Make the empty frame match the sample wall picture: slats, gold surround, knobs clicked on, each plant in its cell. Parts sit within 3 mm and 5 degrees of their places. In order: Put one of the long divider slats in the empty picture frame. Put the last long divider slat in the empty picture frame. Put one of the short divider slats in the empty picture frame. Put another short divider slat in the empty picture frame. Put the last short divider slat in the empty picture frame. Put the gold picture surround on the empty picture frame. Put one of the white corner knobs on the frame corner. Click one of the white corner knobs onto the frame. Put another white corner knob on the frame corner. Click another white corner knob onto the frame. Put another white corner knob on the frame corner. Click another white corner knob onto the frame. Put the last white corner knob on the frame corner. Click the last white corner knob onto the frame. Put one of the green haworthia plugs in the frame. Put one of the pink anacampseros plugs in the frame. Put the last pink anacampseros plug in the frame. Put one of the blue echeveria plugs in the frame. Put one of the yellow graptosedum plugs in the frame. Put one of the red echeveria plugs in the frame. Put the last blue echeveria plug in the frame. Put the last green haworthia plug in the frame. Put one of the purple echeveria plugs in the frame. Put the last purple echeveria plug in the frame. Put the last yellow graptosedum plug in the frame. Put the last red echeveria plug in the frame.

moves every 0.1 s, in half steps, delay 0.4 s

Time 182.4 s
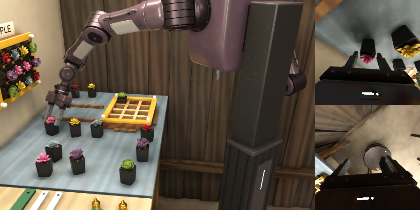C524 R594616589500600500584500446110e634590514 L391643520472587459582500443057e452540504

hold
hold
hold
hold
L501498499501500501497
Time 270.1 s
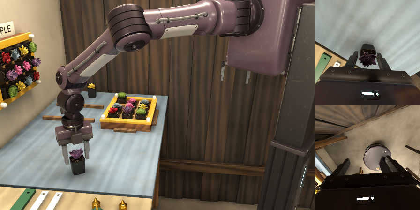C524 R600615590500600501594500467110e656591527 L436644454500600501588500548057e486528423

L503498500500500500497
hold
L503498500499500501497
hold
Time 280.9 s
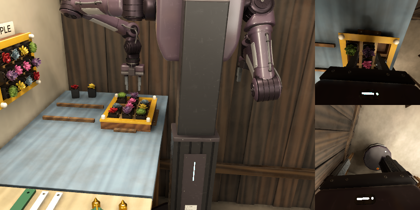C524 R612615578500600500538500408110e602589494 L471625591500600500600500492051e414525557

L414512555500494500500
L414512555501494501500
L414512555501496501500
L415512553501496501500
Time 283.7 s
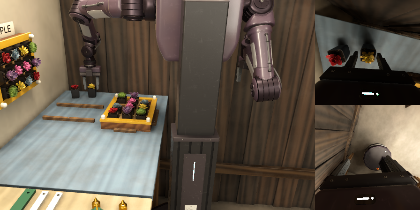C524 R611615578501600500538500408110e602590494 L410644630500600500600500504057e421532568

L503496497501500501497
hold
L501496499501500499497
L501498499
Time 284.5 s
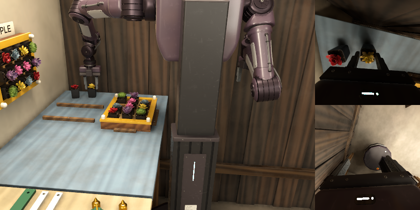C524 R611615578501600500538500408110e602590494 L410644630500600500600500504046e421532568

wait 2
L503488497
L506474494
L514452483
L525434468
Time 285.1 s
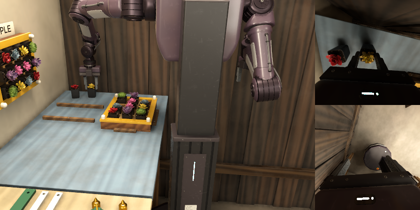C524 R611615578501600500538500408110e602590494 L410644630500600500600500504046e421532568

L541434453500502500500
L554446437500504500500
L561458428499506501500
L564466425500506500500
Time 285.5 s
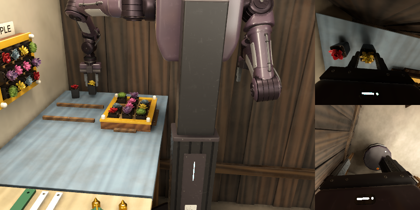C524 R611615578501600500538500408110e602590494 L414633625500600500600500504046e416527562

L567470425500506500500
L567472425499506499500
L567470425499506499500
L565470424
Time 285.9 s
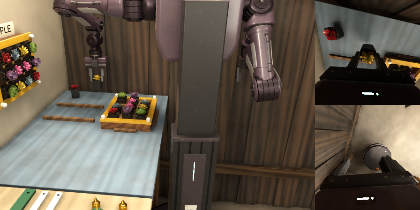C524 R611615578500600500538500408110e602590494 L426625612500600501600500500046e409523547

L565472424500504500500
L565474424500506500500
L564486425499506499500
L559504432497506500500
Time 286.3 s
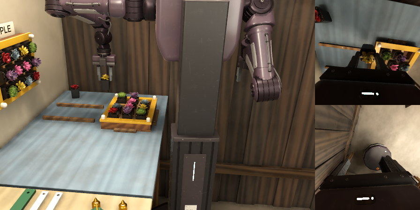C524 R611615578501600500538500408110e602590494 L440619595500600500600500497046e406523535

L545532449
L529552467499502499500
L514546483
L504530493
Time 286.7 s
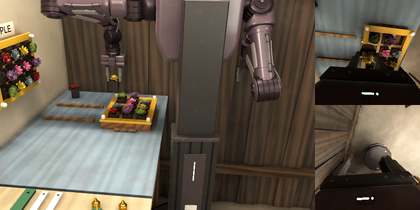C524 R611615578500600500538500408110e602590494 L455617578499600500600501492046e406524529

L502512496
hold
hold
L501498499
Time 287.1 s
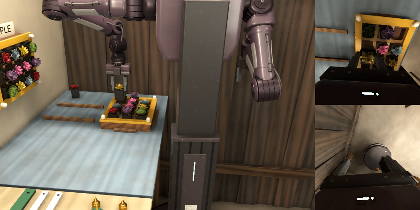C524 R611615578501600500538500408110e602590494 L457626575500600500600500491046e406525532

hold
hold
hold
hold
hold
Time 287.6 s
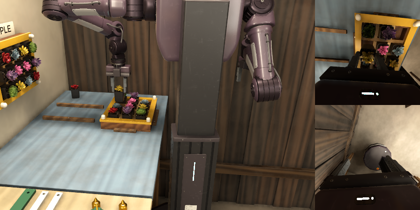C524 R611615578501600500538500408110e602590494 L457627575500600500600500491046e406525532

L501502499
L501506499
L501514499e501496516
L501524499
L501534501
L502542496
L500544497
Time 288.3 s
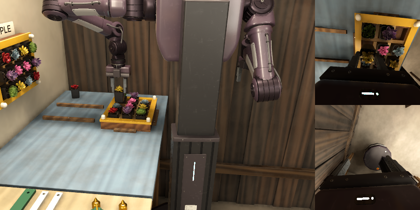C524 R611615578501600500538500408110e602590494 L457628575500600499600500491046e406525534

L501542499
L501528499
L501514499
hold
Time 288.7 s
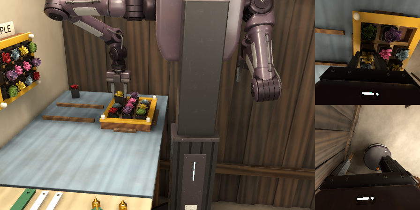C524 R611615578501600500538500408110e602590494 L457636575500600499600500491046e407527538

L503500497
hold
hold
L501500499501500501505
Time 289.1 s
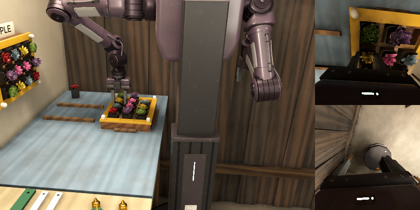C524 R611615578501600500538500408110e602590494 L457642575500600500600500491046e408528541

hold
hold
hold
hold
hold
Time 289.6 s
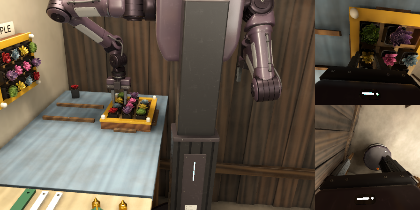C524 R611615578500600500538500408110e602590494 L457642575499600500600501491046e408528541

L503492497
L503482497
L500462500
L499436501
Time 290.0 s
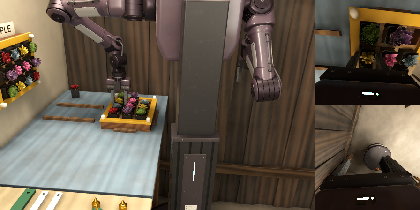C524 R611615578501600500538500408110e602590494 L457642575499600500600501491051e408528541

L487428510500498500500
L467440523500494500500
L447462537500492500506
L430484551500490500500
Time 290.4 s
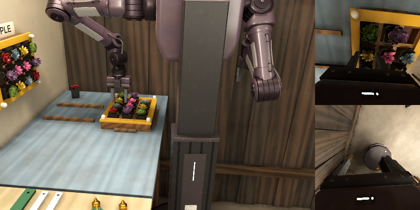C524 R611615578501600500538500408110e602590494 L457634575500600500600500491051e407526536

L422500558500488500500
L420506558499488501500
L420504558499488501500
L421504559500488500500
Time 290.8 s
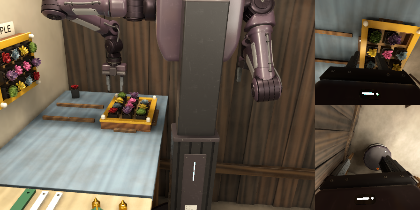C524 R611615578500600500538500408110e602590494 L446625583500600501600500497051e406524530

L421504559501488501500
L420504558501488501500
L420504558501488501500
L421504559501486501500
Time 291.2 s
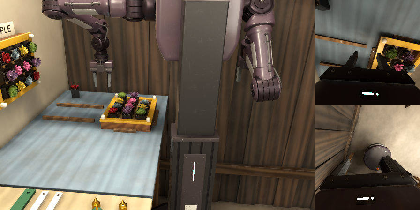C524 R611615578501600500538500408110e602590494 L429626595500600499600500506057e406524535

L421504559501486501500
L421504559501488501500
L424506556501488501500e532508574
L430512548500490500500
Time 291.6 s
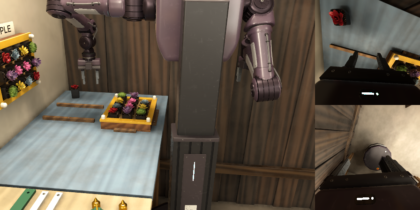C524 R611615578501600500538500408110e602590494 L409628610500600500599500516057e409525545

L445512538501492501500
L470512521
L489506505
L497502497
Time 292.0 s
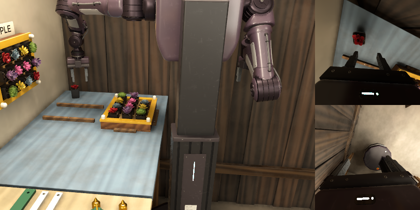C524 R611615578501600500538500408110e602590494 L394630622501600500597499524057e416527561

hold
hold
hold
L501506499
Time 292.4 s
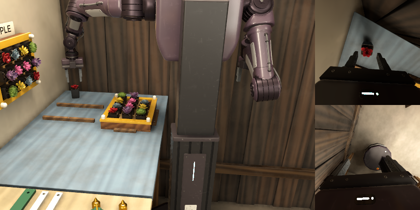C524 R611615578501600500538500408110e602590494 L388633626500600500596500527057e419530566

L500516497500502500500
L502536496500504500500
L502550496500506500500
L502542496
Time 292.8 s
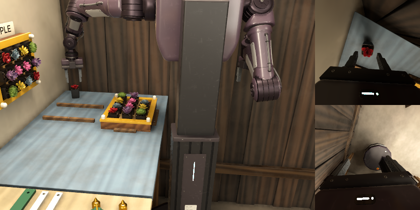C524 R611615578501600500538500408110e602590494 L388633626500600500596500527057e419531566

L503524497
L503508497
hold
hold
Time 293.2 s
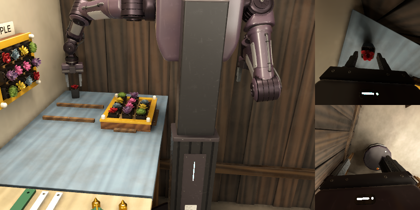C524 R611615578501600500538500408110e602590494 L387643626500600500597500524057e423537569

L503496497500500500497
hold
hold
L503498497501500501497
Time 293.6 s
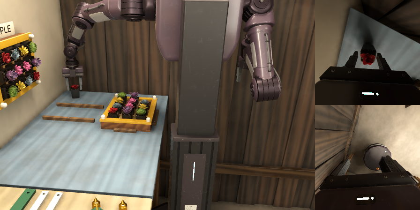C524 R611615578501600500538500408110e602590494 L387644626500600500597500524057e424538570

hold
L502496496500500500497
hold
L501498499500500500497
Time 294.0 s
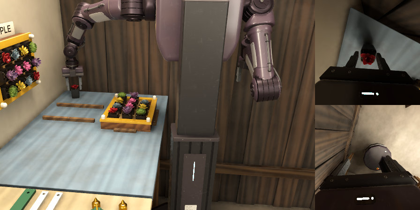C524 R611615578501600500538500408110e602590494 L387644626500600500597500524051e423538569

hold
L503498497500500500497
hold
hold
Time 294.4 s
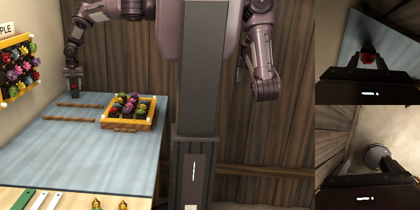C524 R611615578501600500538500408110e602590494 L387644626500600500597500524046e424538570

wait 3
L503484497
L504468496
L511442495500498500500
L523422489500494500500
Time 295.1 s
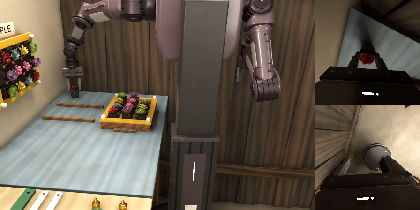C524 R611615578501600500538500408110e602590494 L387644626500600500597500523045e424538570

L549430478500482500500
L576452469500474500500
L594470465500468500500
L603478463500466500500
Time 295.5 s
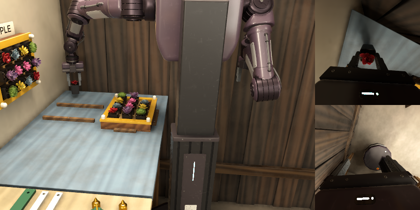C524 R611615578501600500538500408110e602590494 L391631625500600500596500528045e418530564

L604482461499466499500
L604482461499464499500
L606482460499464499500e493492484
L604480461500464500500
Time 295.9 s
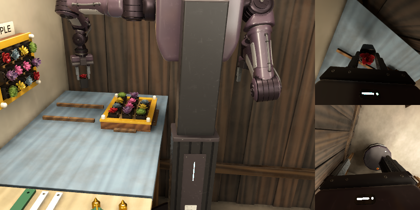C524 R611615578501600500538500408110e602590494 L408625618499600500588500547045e410526550

L604480461500464500500
L603482460499464499500
L603482460499464499500
L603482460499464499500
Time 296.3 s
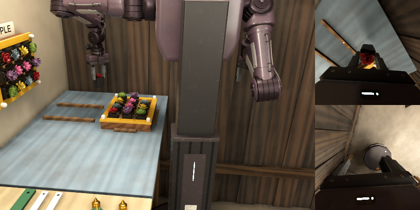C524 R611615578501600500538500408110e602590494 L431621610499600500572500569045e409524545

L603482463499464499500
L601482461500464500500e519500546
L603480460500464500500e523492556
L604482461500464500500e533486569
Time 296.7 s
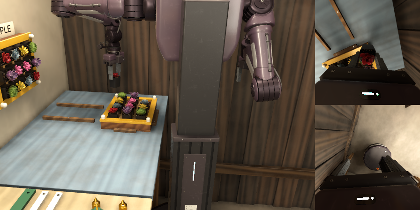C524 R611615578501600500538500408110e602590494 L453618601500600500550500586045e410525548

L596490464499466499500e542476576
Re497496500 L586506468499470499500e549470575
L557538476500478500500e544496560
L529562486500488500500e529522536
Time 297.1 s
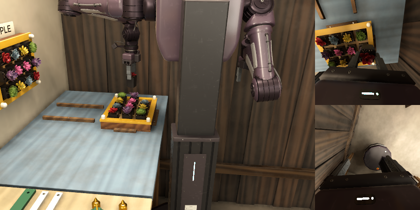C524 R611616578501600500538500408110e602590494 L476614593499600500525500597045e415524560

L510556493
L503536497
L500516497
hold
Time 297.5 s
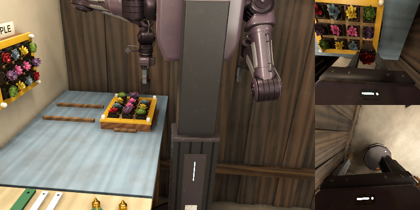C524 R612616578500600500538500408110e602590494 L489622588499600500509500600045e424523573

hold
hold
hold
hold
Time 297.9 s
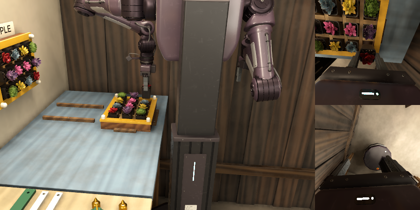C524 R611615578500600500538500408110e602590494 L490627588500600500509500600045e425525574

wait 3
L501502499
L501506499
L500516497
L500524497
L499534499
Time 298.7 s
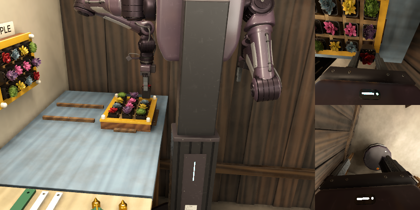C524 R611615578500600500538500408110e602590494 L490627588500600500509500600045e425525574

L499542499
L501544499
L501542499
L500530497
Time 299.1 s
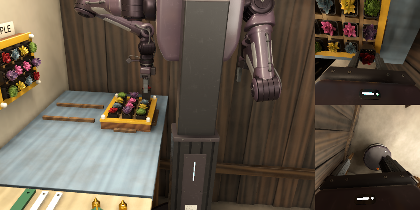C524 R611615578500600500538500408110e602590494 L489633588500600499509501600045e426528574

L500514497
L501504499
L501500499
hold
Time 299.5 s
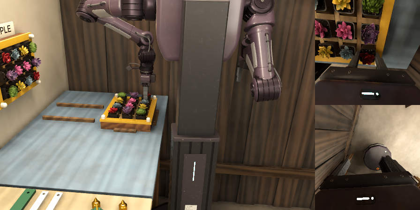C524 R611616578500600500538500408110e602590494 L489641588500600499509501600045e428533575

hold
L501500499500500500506
hold
hold
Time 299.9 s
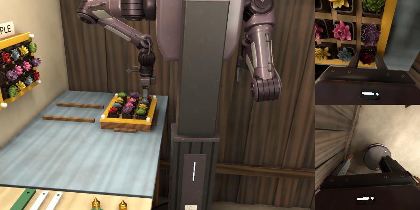C524 R611616578500600500538500408110e602590494 L489642588500600500509500600045e428534575

hold
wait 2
L500492497
L500482497e499488501
L503458500e496474501
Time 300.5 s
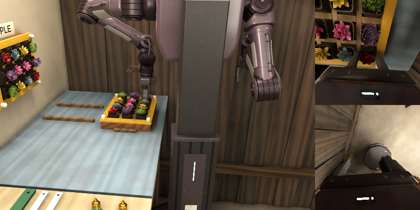C524 R611616578500600500538500408110e602590494 L490642588500600500509500600051e428534575

L506428500e492464497
L520412506e500460506
L538414514e521460524
L560426522500500500540
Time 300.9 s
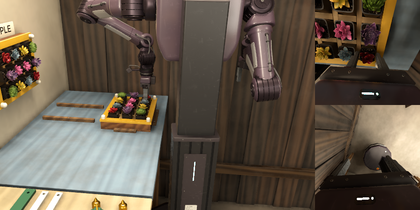C524 R611616578500600500538500408110e602590494 L490640588500600499509501600051e427531575

L580442531500500500540
L588456534500500500540e585462560
L588466532500500500540e591460554
L572472526500500500540e571474537
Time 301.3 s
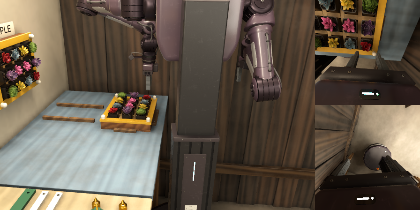C524 R611615578501600500538500408110e602590494 L498620591500600500509500600051e431522580

L544482514e543484519
L520490506e525488509
hold
hold
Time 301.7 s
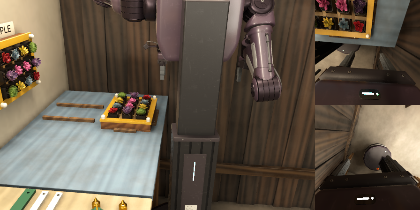C524 R612616578500600500538500408110e602590494 L515612598500600500509500600091e448515591

hold
hold
hold
hold
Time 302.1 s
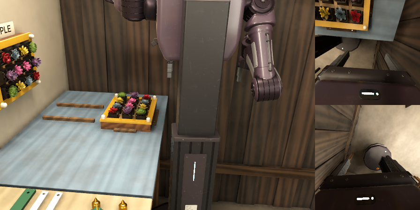C524 R612616578500600500538500408110e602589493 L519610599500600500509500600110e451514592

hold
L499500499
L497500500
L496500498
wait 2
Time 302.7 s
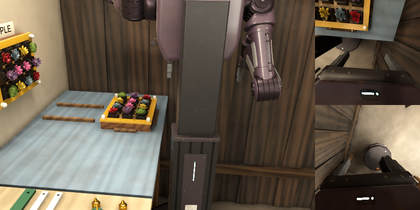C524 R612616578500600500538500408110e602589493 L519611599500600500509500600110e451514592

hold
hold
hold
hold
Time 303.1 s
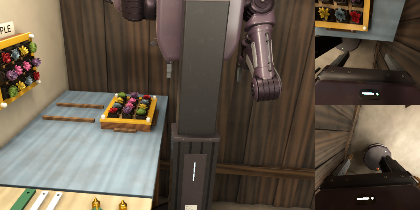C524 R612616578500600500538500408110e602589494 L518611599500600500509500600110e451514592

hold
hold
hold
hold
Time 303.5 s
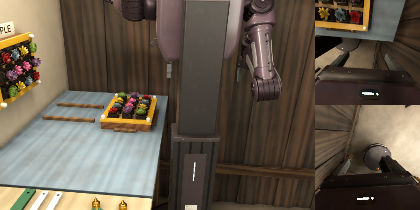C524 R612616578500600500538500408110e602589494 L518611600500600500509500600110e451514592

hold
hold
hold
hold
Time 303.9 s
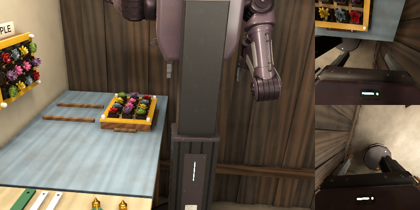C524 R612616578500600500538500408110e602589494 L518611600500600500509500600110e451514592

done
